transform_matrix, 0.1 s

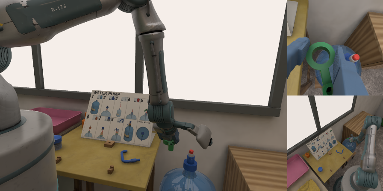R 545 -353 119, 71 -7 -70, -10 -99 0, 52. Base. Camera -159 -501 465, 90 39 -21, 41 -91 3
matrix: 0.700 -0.102 0.707 0.545 -0.074 -0.995 -0.071 -0.353 0.710 -0.003 -0.704 0.119; gripper: 0.052
base: 0.000 0.000 0.000

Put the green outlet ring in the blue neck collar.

matrix: 0.692 -0.214 0.689 0.555 -0.150 -0.977 -0.153 -0.413 0.706 0.003 -0.708 0.119; gripper: 0.047
